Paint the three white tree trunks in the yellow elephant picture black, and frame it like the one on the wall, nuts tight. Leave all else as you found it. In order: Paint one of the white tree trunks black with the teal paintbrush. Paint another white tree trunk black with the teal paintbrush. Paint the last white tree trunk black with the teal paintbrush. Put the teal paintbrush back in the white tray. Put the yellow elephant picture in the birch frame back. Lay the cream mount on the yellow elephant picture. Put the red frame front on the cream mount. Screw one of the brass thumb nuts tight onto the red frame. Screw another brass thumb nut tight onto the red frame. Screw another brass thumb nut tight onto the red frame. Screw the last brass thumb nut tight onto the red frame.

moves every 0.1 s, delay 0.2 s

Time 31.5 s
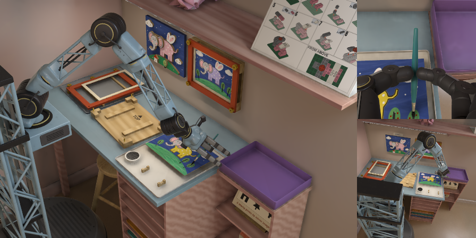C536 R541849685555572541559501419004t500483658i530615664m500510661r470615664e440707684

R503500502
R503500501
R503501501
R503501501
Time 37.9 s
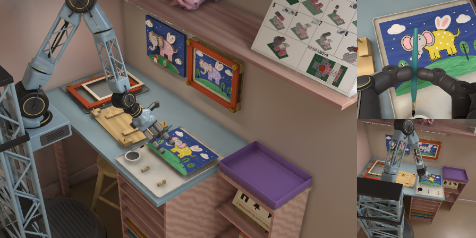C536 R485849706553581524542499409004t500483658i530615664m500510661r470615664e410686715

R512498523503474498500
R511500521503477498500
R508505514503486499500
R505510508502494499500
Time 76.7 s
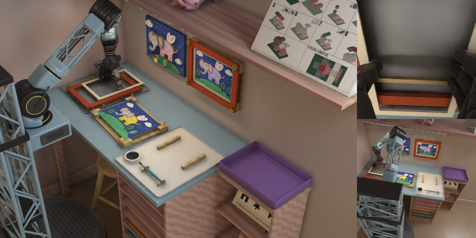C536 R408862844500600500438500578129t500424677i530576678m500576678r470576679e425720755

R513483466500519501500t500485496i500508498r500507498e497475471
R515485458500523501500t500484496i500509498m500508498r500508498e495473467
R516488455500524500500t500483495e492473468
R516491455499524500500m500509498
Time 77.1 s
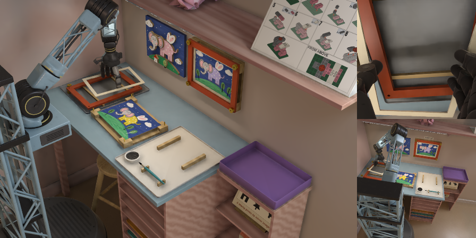C536 R412853836500600501452500588129t500424676i530576678m500576678r470577678e423710747

R516495454499524500500i500510498
R517499454499525500500r500509498
R516500454500525500500i500510497m500510497r500509497
R516500454500524501500t500482494
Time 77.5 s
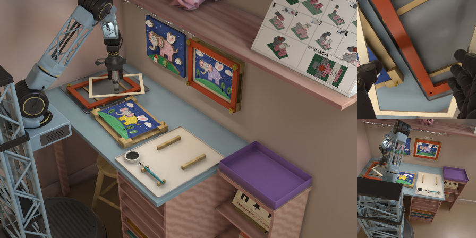C536 R419850816500600501487499599129t500424677i530577679m500577679r470577678e419699733

R516501453499524501500i500510497r500509497
R517501453499524500500t500481494i500511497m500510497e493488478
R516501454499524500500
R517501453499524500500r500510497
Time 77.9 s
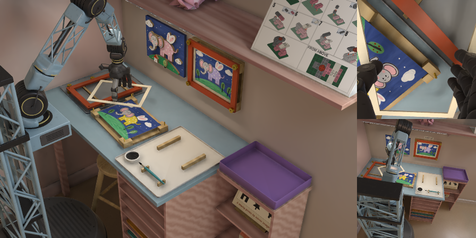C536 R427850796500600501525499597129t500424676i530577679m500577678r470577678e414691723

R516501454499524500500i500511496
R516500455500523500500m500511496
R516501456500522500500t500480494
R513505464499519500500i500512496
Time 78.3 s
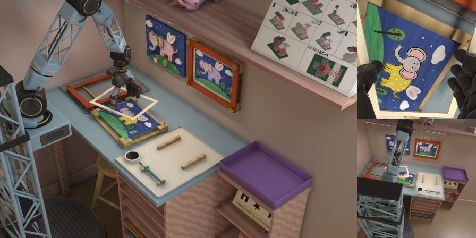C536 R434850776500600500558500581129t500424676i530577679m500577678r470577678e411686714

R508510476499513500500
R504514488499507500500r500511497
R502517495m500512497
R500514500i500513497
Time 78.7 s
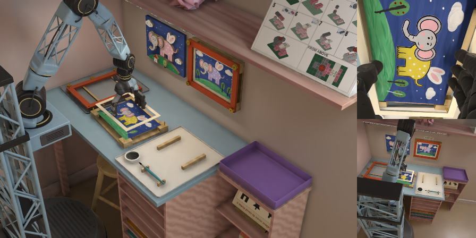C536 R440853761500600501578500562129t500424676i530577678m500577678r470577678e410685709

R500507500t500479493
hold
Rt500478493
Ri500512496
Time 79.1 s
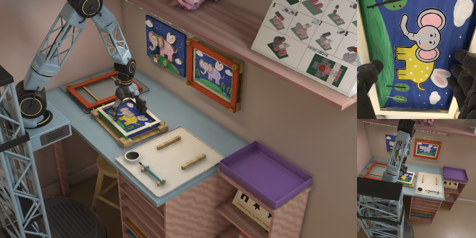C536 R441858760500600500580500560129t500425676i530578678m500578678r470578678e413687712

Rt500477493
hold
R501499500
hold
Rt500476492
hold
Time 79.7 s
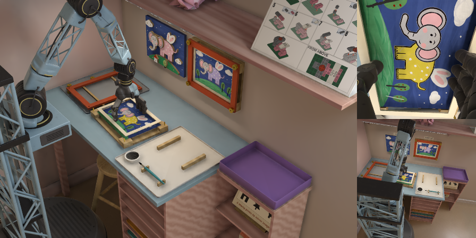C536 R441858760500600500580500561130t500425676i530578678m500578678r470578678e413687712

hold
R499503500t500475492
R499507500m500512497
R500508500i500513496
R500506500
Rt500474491r500511497
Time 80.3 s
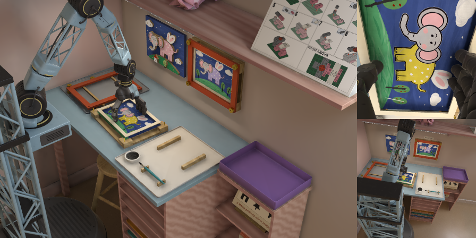C536 R441860760500600500580500561130t500425676i530578678m500578678r470578678e414688713

hold
Rm500512496
hold
R500500500t500486496i500506498m500506498r500505498
Rt500498498i500498499m500498499r500497499
Rt500500499i500496500m500496500r500496500
Rt500502500i500495500m500496500r500495500
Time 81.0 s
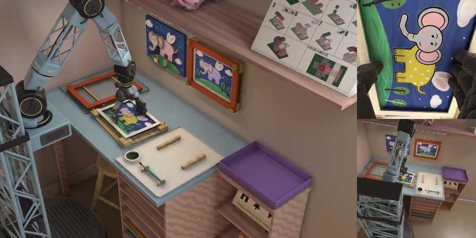C536 R441861760500600500580500561129t500425676i530577678m500577678r470578678e415689714

Rt500503500i500494500m500495500r500494500
Rt500503500i500495500m500495500r500495500
Rt500503500m500496500
Rt500503500
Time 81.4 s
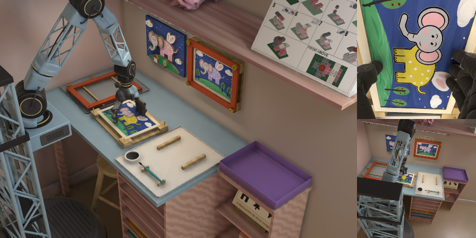C536 R441861760500600500580500561124t500425676i530572678m500573678r470572678e415689714

Rt500503501i500497500m500497500r500496500
Rt500514502i500491501m500491501r500491501
Rt500501500i500500501m500499500r500500501
Ri500502500m500502500r500503500
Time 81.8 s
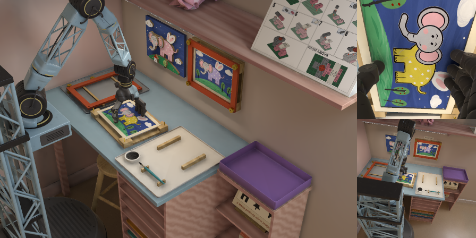C536 R441861760500600500580500561117t500428676i530569678m500569678r470569678e415689714

hold
Ri500502499
hold
R500498500t500499500i500502500m500502500r500501500
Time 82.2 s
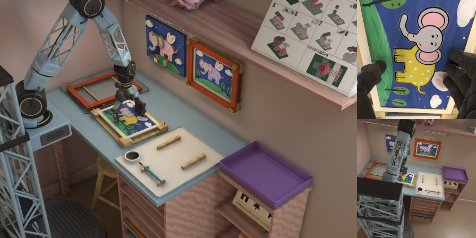C536 R441861760500600500580500561114t500430676i530568678m500568678r470568678e415689714

R500487500t500495500i500505500m500505500r500505500
R500476500t500492500i500508500m500508500r500508500e488488483
R498472503501498500500t500489500i500510500m500510500r500510500
R496475508501495500500m500508500r500508500
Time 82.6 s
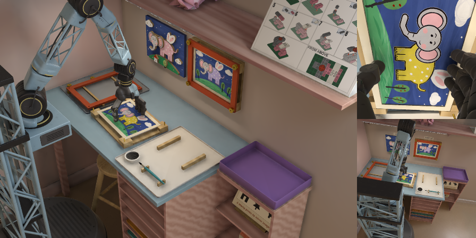C536 R441857760500600500580500561120t500427676i530571678m500571678r470571678e413688713

R489483521500488500500
R482491533500481500500
R478497541500477501500
R476499544500475500500
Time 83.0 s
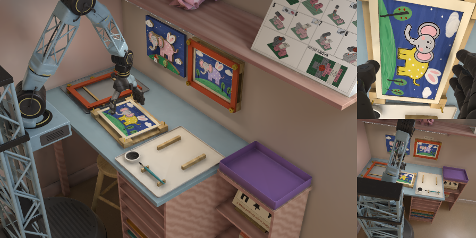C536 R437848766501600501571499570139t500418676i530580678m500580678r470581678e407683708

R476499545500474500500
R475499546500473500500e510511519
R476499545500474500500
R476499545500474500500
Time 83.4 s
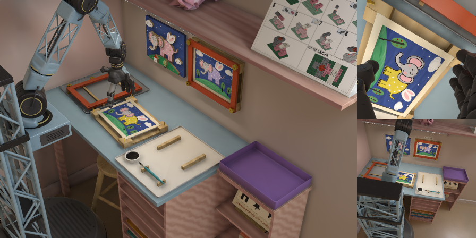C536 R426848785500600500540500592140t500417676i530580678m500580678r470581678e408685716

R476499546501474500500
R476500545501474501500
R475500544501474501500
R475500545500474500500e511519525
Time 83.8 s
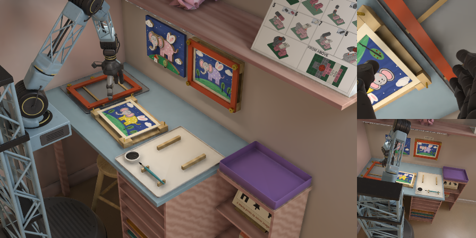C536 R415847804500600500501500600140t500417676i530580678m500580678r470581678e412691726

R476503544500474500500
R478509543501474500500
R478517541501474500500
R479521537501476500500
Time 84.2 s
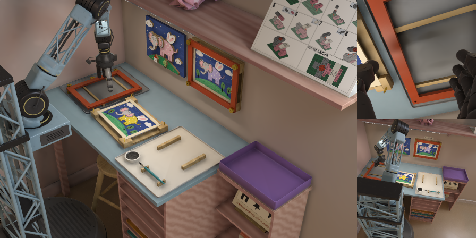C536 R405848823500600499462500592140t500417676i530580678m500580678r470581678e417699737

R488515522501485500500
hold
R500499499
R500499499
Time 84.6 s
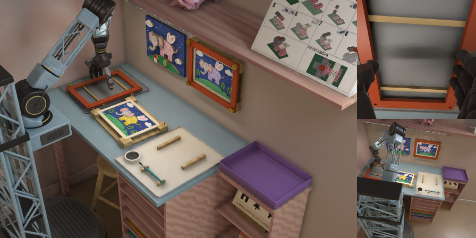C536 R397855836500600500437500578140t500417676i530580678m500580678r470581678e419710750

R500502500
R501510499
R501519500e505512508
R500520501e505512509
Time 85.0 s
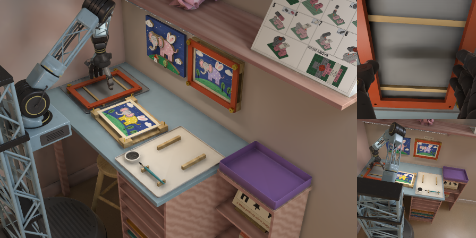C536 R397855835500600501437499578140t500417676i530580678m500580678r470581678e419710750

R500516500e503509508
R500513499e502507507
R500512499
R500507500
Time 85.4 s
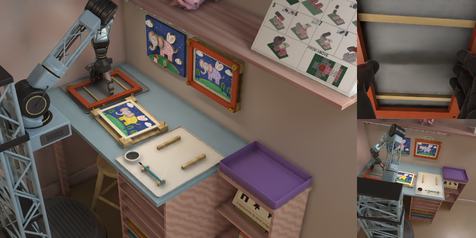C536 R397863835500600500437499578140t500417676i530580678m500580678r470581678e421715754

hold
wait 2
Rt500497500i500504500m500503500r500503500
Rt500493500i500507500m500507500r500506500
Rt500494501i500509500m500508500r500507500
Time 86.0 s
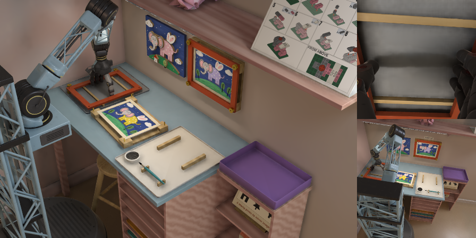C536 R397866835500600501437499578140t500417676i530580678m500581678r470581678e421716755

Rt500494501m500506500r500506500
Rt500496500
Rt500495498i500503499m500503499
Rt500494497m500504499r500503499
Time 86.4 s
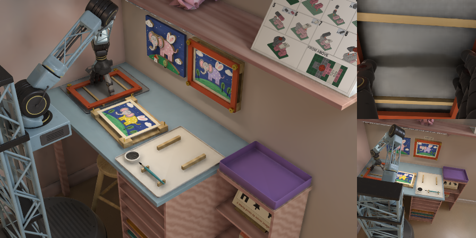C536 R397866835500600501437499578152t500412678i530588679m500588679r470588679e421716755

Rt500493497i500504499r500504499
R500501499500500500500t500492497m500505498
Rt500491496i500505498r500505498
Rt500490496
R500500500t500489495m500506497
R500494500t500488494i500506497r500506497
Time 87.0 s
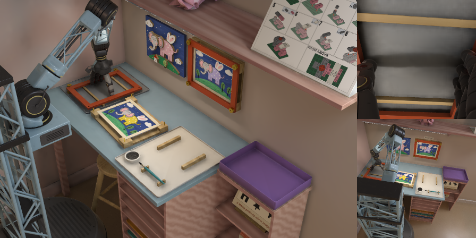C536 R397866835500600500437500578152t500412678i530588679m500588679r470588679e421716755

R500485500t500488494m500507497
R502479495500503500500t500487494i500507497r500507497
R506478489500507500500t500486493i500508497m500508497
R512479479500514500500r500508497
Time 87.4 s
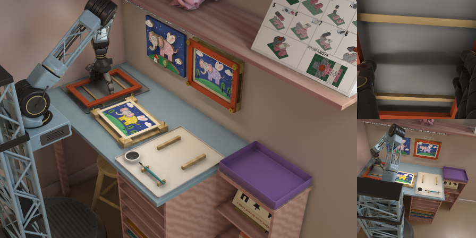C536 R397862835500600501438499578152t500411678i530588679m500588679r470588679e421714754

R517481468499520500500t500485492m500509496r500508496
R521482461499523500500t500483491i500508496r500508496e494475467
R522484460500524500500t500482491m500509496
R522489460500524500500i500509496r500509496
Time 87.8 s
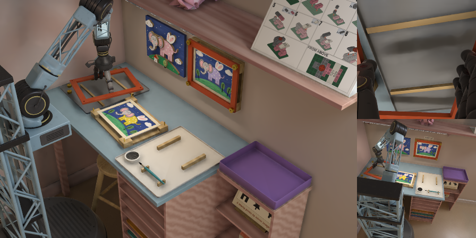C536 R404853825500600500458500591152t500412678i530589679m500589679r470589679e418705745

R521494459499524500500t500481490i500510496m500510495r500510496
R522499458499524501500m500511495
R523500458500524501500t500480489i500511496r500511496
R523500458499524500500t500479489m500511495e495488478
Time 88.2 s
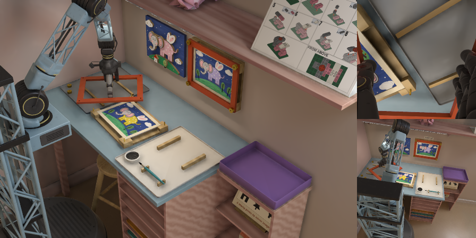C536 R413850807500600500494500600152t500412677i530588679m500588679r470588679e414695731

R523500458499524500500i500511495m500511495r500511495e495489479
R522501459499524500500m500512495e494490480
R523500458499523500500i500512494r500512494e493490481
R523500458499523500500e494491482
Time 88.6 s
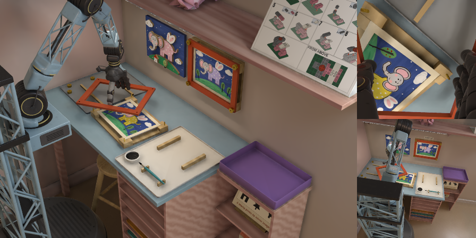C536 R424850789500600500531500595152t500412677i530589679m500588679r470589679e412689721

R523500458500524499500i500513494m500513494r500513494e495492482
R522501458500524499500
R522501459499523500500t500479490m500514494
R517505468499518500500i500514494r500514494
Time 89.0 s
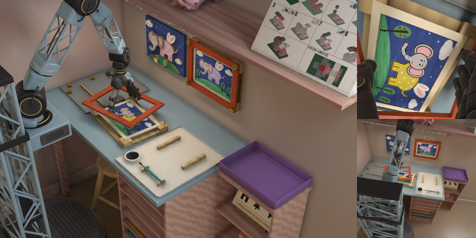C536 R434850771500600500563500577152t500412677i530589679m500589679r470589679e410686713

R510510481500511500500m500514493
R504509492t500478488i500513494
R501504497499501500500t500476487
hold
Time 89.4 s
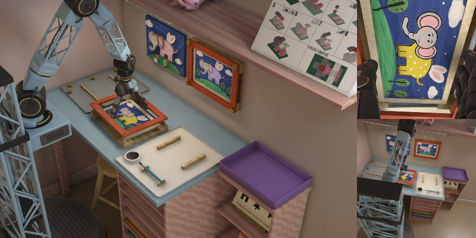C536 R441853760500600501580500560152t500414679i530590679m500590678r470590678e410685708

Rt500474486i500512493
hold
Rt500473485
R500501500t500473485i500513494m500513494
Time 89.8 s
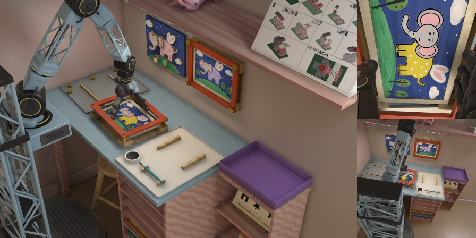C536 R441854760500600500580500560152t500414679i530590678m500590678r470590679e411685709

R500503500500499500500t500472484r500513493
R499504500t500472484
R499503500t500471483
R499504500r500514493
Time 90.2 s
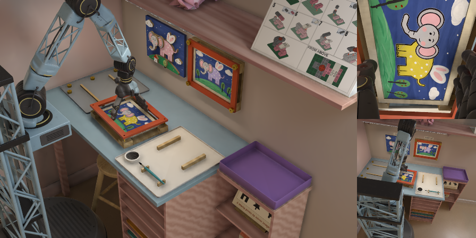C536 R441855760500600500579500561152t500413678i530589678m500589678r470589679e411686710

R500505500t500471483m500515493r500515493
R500505500i500515494
R500504500
Ri500516493m500516493
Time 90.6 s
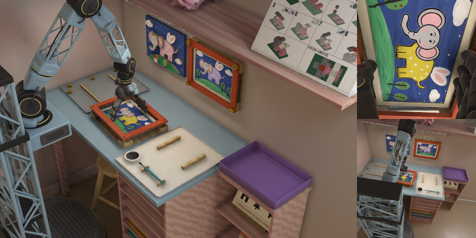C536 R441857760500600500579500561152t500412677i530589678m500589679r470589678e412687711

Rt500471484r500516493
Ri500516492m500516492
hold
R500502500t500471484r500516492
R500506500i500517492m500517492
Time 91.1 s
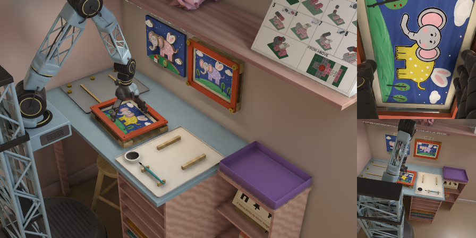C536 R441858760500600500579500561152t500412677i530589679m500589679r470589679e413687712

R500506500t500472485i500517491r500517492
Rr500517492
R499500500t500472485
Ri500516491m500517491
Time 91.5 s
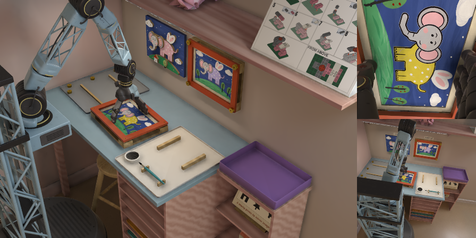C536 R441860760500600500580500561152t500413678i530590679m500590679r470590679e414688713

Rt500471483i500516491r500516491
R500499500t500490495i500501498m500501498r500501498
Rt500497497i500495500m500496499r500496499
Rt500500498i500494501m500495500r500495500
Rt500502499i500493501m500495500r500495500
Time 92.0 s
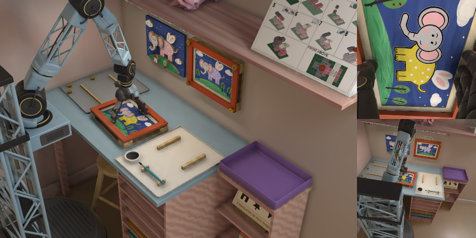C536 R441860760500600500579500561152t500413678i530590677m500590678r470590678e414688713

Rt500504499m500494500r500494500
Rt500504500m500496500
Rt500500501i500499500m500499500r500499500
Rt500510503i500493501m500494501r500494501
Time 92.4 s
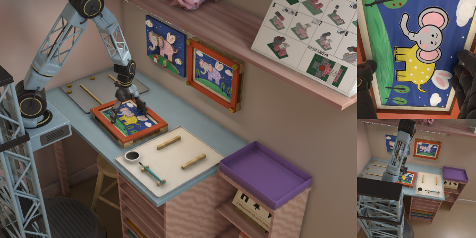C536 R441860760500600500579500561143t500415676i530582678m500581678r470581678e414688713

Rt500500499i500499500m500499500r500500501
Rt500501500i500499500m500499500r500499500
Rt500498498i500503499m500503499r500502499
Rt500499499m500502500
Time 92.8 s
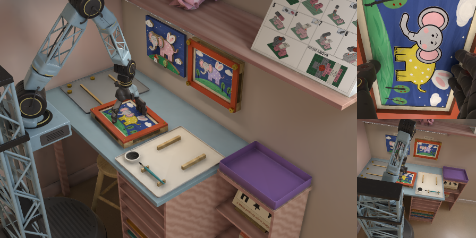C536 R441860760500600500579500561136t500419677i530578679m500578678r470579679e414688713

hold
R500493500t500503500i500497500m500496500r500497500
R500481500t500506500i500493500m500492500r500493500
R494476504500496500500t500509500i500490500m500489500r500490500
R484482512500490500500t500510500i500489500m500489500r500489500
R474491522499484501500t500508500i500489500m500489500r500489500
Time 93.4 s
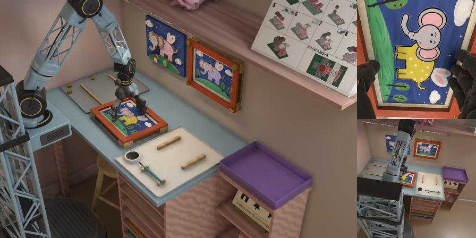C536 R441856760500600500579500561132t500420676i530577678m500576678r470577678e412686711

R466496528499479501500t500506500i500489500m500489500r500489500
R461499531500475500500t500506499i500489500m500489500r500489500e496500513
R459500532501474500500t500507499i500489500m500489500r500489500
R460500532501475500500t500508499i500489500m500489500r500489500
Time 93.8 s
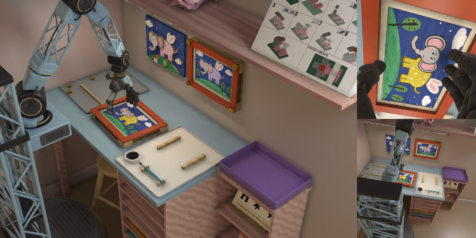C536 R430851768500600499564501577109t500430676i530563678m500562678r470563678e407684712

R461500533500475501500t500509500i500488500m500489500r500489500
R460500532500475501500t500510500i500488500m500488500r500488500
R461500532500475501500t500511500i500488500m500488500r500488500
R460500532501475500500t500510500i500489500m500488500r500488500
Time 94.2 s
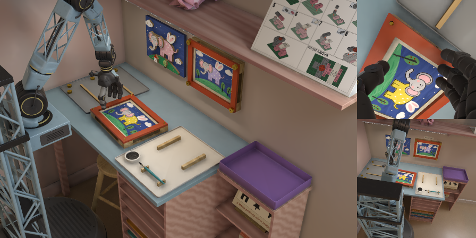C536 R413851781500600499530501595087t500438676i530550678m500549678r470549678e405684720

R460500532501475500500t500510500i500489500m500489500r500489500e501508520
R460500532500475501500t500511500i500489500m500494500r500489500
R461500532500476501500t500511500i500495500m500495500r500495500
R460500532501476501500t500512500i500496500m500496500r500496500
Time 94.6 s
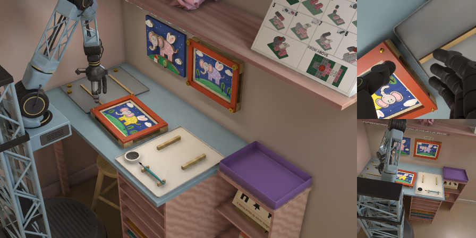C536 R395851794501600500492501600061t500450676i530536678m500535678r470535678e403687729

R460500531501475500500t500512500
R461500532501475500500t500502500
R461500532500475501500t500510498i500493499m500493499r500493499e503517527
R460500532500475501500t500502500i500499500m500499500r500500501e504520527
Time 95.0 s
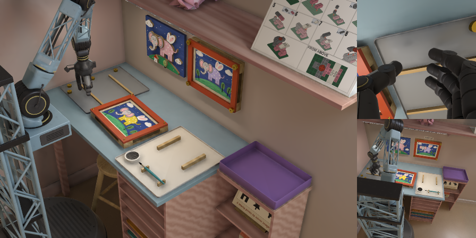C536 R378851808500600500456500590043t500463676i530529678m500529678r470529678e403692740

R461501532501475501500t500504500r500501500e501520528
R462506531501475500500t500506499i500499500m500499500r500499500e499522532
R464514529500475500500t500502500i500502500m500502500r500501500
R473515521500481500500
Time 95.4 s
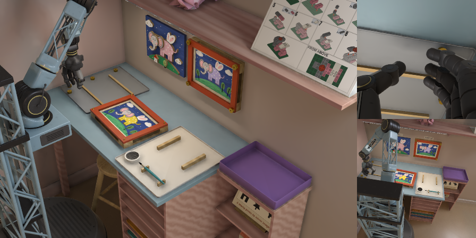C536 R360851821500600500426500567035t500468675i530526678m500527678r470527678e403700752

R487508510501491500500t500499501m500502500
hold
hold
hold
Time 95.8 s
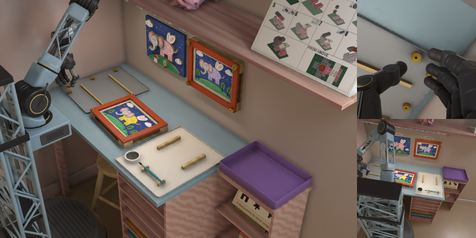C536 R348856830500600499411501545035t500470675i530528678m500528678r470527678e402708764

R500507499
R500514499
R500517499
R500515499
